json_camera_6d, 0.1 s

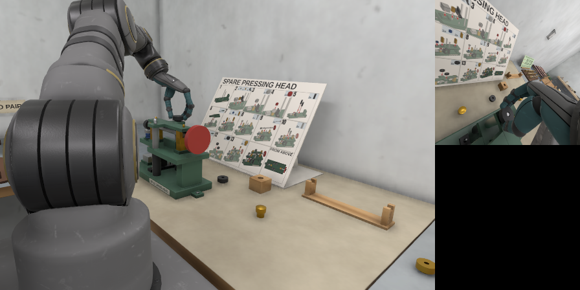R -104 -81 787, 1 96 29, 93 10 -36, 17, tips -4 24 101, 19 48 103, 7 60 106. Base. Camera 1117, 3 -97 -25
{"arm": {"position": [-0.104, -0.081, 0.787], "rotation": [0.374, -0.268, 0.888, 0.927, 0.098, -0.361], "gripper": 0.017, "thumb": [-0.004, 0.024, 0.101], "index": [0.019, 0.048, 0.103], "middle": [0.007, 0.060, 0.106]}, "base": [0.000, 0.000, 0.000]}

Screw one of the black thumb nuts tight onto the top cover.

{"arm": {"position": [-0.104, -0.080, 0.786], "rotation": [0.372, -0.257, 0.892, 0.928, 0.103, -0.357], "gripper": 0.020, "thumb": [-0.003, 0.023, 0.101], "index": [0.019, 0.051, 0.103], "middle": [0.008, 0.063, 0.106]}, "base": [0.000, 0.000, 0.000]}
